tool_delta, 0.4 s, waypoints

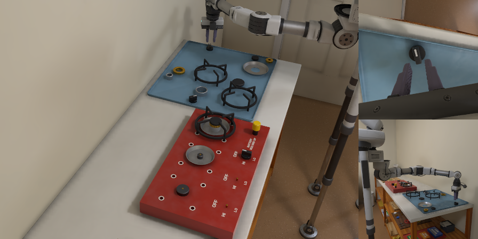R 206 1097 2074, 1 100 -1, 100 -1 5, 26. Base. Camera 1164, 2 62 78, 100 -4 0

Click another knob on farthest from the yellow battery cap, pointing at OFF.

R508500500500500500500 B500500500
